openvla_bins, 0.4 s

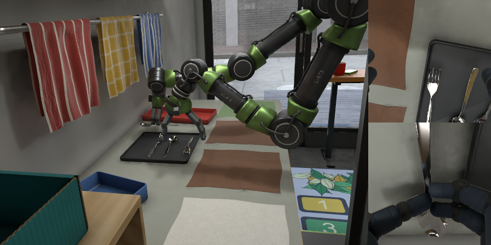R -122 6 1456, -9 93 36, -15 34 -93, 0, tips 0 -6 129, 12 8 131, -12 7 130. L -2 48 1113, 15 94 31, -98 9 20, 122, tips 0 70 146, 12 -69 147, -12 -69 147. Base. Camera 515, -6 -94 -33

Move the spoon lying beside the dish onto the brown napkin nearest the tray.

143 113 120 127 111 122 0 128 128 128 128 128 128 128 128 128 127 128 129 128 128 128 179 128 119 128 128 137 128 128 137 128 128 128 128
